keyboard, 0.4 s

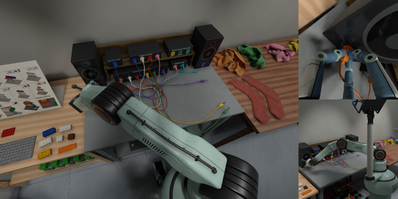R -365 665 528, -7 51 86, 84 -43 33, 7, tips 0 -14 145, 5 3 145, -12 9 146. Base. Head -15 58. Camera 714, 0 85 53, 100 0 0

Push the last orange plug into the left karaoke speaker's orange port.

> a1 f1 w7 x7
